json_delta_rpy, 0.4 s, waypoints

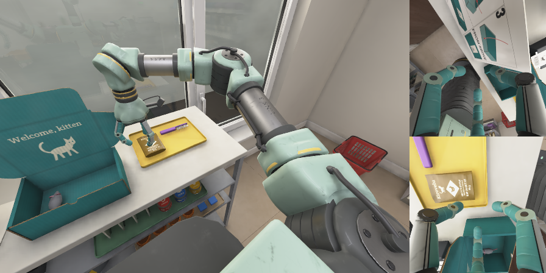R 548 -109 935, 0 0 -100, -78 62 0, 60, tips 0 -38 147, 33 19 147, -33 19 147. L 490 349 1112, 0 0 -100, 100 -6 0, 52, tips 0 34 147, 30 -17 147, -30 -17 147. Base. Camera 94 -49 1289, 61 -45 -65, -59 -81 0

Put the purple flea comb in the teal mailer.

{"right": {"position": {"x": 92.8, "y": -129.3, "z": -32.0}, "rotation": {"roll": -0.3, "pitch": 0.2, "yaw": 30.3}, "thumb": {"thumb_x": 0.0, "thumb_y": -0.5, "thumb_z": 0.2}, "index": {"index_x": -0.1, "index_y": 0.0, "index_z": 0.1}, "middle": {"middle_x": 0.1, "middle_y": -0.1, "middle_z": 0.1}}, "left": {"position": {"x": 0.5, "y": 0.0, "z": -0.3}, "rotation": {"roll": 0.1, "pitch": 0.0, "yaw": 0.0}, "thumb": {"thumb_x": 0.0, "thumb_y": 0.2, "thumb_z": 0.1}, "index": {"index_x": 0.3, "index_y": -0.1, "index_z": 0.1}, "middle": {"middle_x": -0.3, "middle_y": -0.1, "middle_z": 0.1}}, "base": {"forward": -0.1, "left": -0.2, "turn_left": 0.0}}
